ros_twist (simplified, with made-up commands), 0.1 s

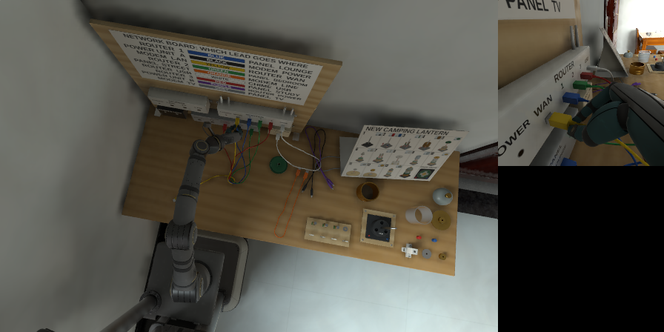R 699 -58 197, 76 0 -65, 0 -100 0, 0, tips 12 32 104, 14 45 105, 5 36 58. Base. Camera 323 -166 1356, 19 2 -98, 18 -98 1

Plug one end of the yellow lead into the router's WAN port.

twist: {linear: {x: 0.012, y: 0.004, z: -0.005}, angular: {x: 0.00, y: 0.00, z: 0.00}}
gripper: {position: 0.000}
thumb: {thumb_x: 0.000, thumb_y: 0.011, thumb_z: 0.000}
index: {index_x: 0.001, index_y: -0.011, index_z: 0.001}
middle: {middle_x: 0.010, middle_y: 0.001, middle_z: -0.017}
cmd_vel: {linear: {x: 0.000, y: 0.000}, angular: {z: 0.00}}
